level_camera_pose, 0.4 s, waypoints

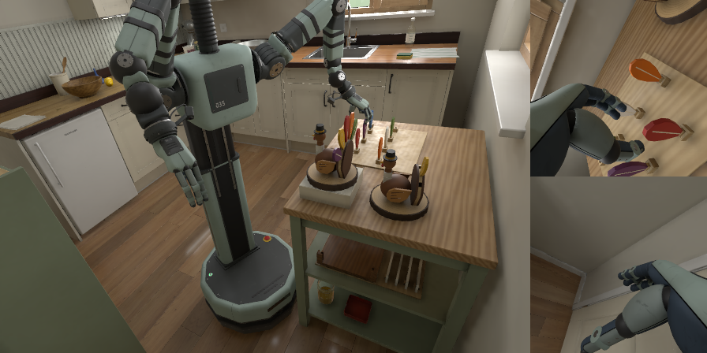R -195 345 509, 0 100 0, 60 0 -80, 81, tips 13 -10 103, 18 89 104, 3 90 105, -11 90 102. L 344 534 1180, 8 99 14, -85 0 53, 42, tips 13 -12 104, 20 -67 106, 5 -67 105, -8 -34 55. Base. Camera 699, -6 55 83, 99 11 0
R451586377500600500560500420081t500500500i500500500m500500500r500500500 L586633545508599514415500553042t500500500i500500500m500500500r500500500 B500500500

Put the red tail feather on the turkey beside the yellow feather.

L586636544508599513415500553042t500499500i500502500m500502500
